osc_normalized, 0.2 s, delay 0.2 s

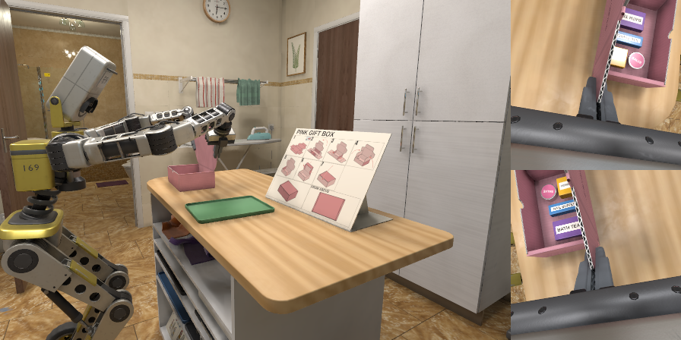R 577 -114 153, 1 56 -83, 100 0 1, 2. L 573 203 153, 2 -56 -83, -100 -2 -1, 2. Base. Camera 167 -1319 319, 43 88 -18, 90 -44 0

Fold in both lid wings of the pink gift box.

[-0.043, 0.009, 0.000, 0.001, -0.002, -0.220, 0.94, -0.045, -0.009, 0.000, -0.001, -0.003, 0.212, 0.94, 0.000, 0.000, 0.000]
